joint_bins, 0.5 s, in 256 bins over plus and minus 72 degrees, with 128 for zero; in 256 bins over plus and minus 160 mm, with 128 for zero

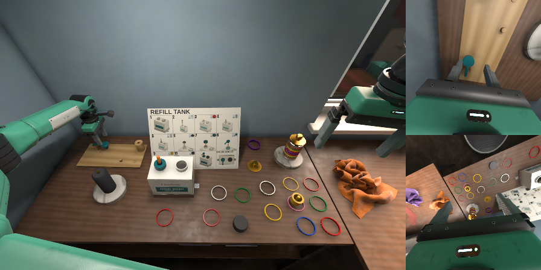R joints 106 57 -79 125 -69 104 -108, 430 -238 472, 0 0 -100, 1 100 0, 110. L joints 64 55 -76 51 -97 75 -84, 647 623 106, -1 0 -100, -98 -19 1, 52. Torso joints 736. Base. Camera 136 16 749, 69 13 -71, 18 -98 0

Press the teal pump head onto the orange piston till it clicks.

128 128 128 128 128 128 128 255 127 122 128 113 129 126 114 122 128 128 128 128
